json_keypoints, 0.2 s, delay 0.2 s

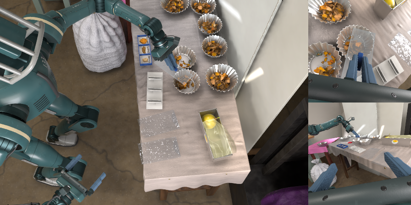R 340 -237 150, 46 89 -7, 89 -46 7, 110. L 578 276 106, 50 -33 -80, -50 -86 4, 11. Base. Camera 620 -572 1471, -6 43 -90, 99 17 1
{"right": {"points": [285.0, -343.3, 158.3, 282.4, -207.5, 145.6, 397.8, -266.7, 154.3]}, "left": {"points": [517.7, 315.7, 201.9, 570.3, 263.2, 106.5, 585.7, 289.7, 105.4]}, "base": [0.0, 0.0, 0.000]}

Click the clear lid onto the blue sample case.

{"right": {"points": [284.9, -343.3, 158.3, 282.3, -207.4, 145.6, 397.7, -266.6, 154.3]}, "left": {"points": [475.6, 382.8, 201.3, 512.9, 319.0, 106.2, 527.6, 332.5, 105.0]}, "base": [-0.1, 0.2, 0.000]}
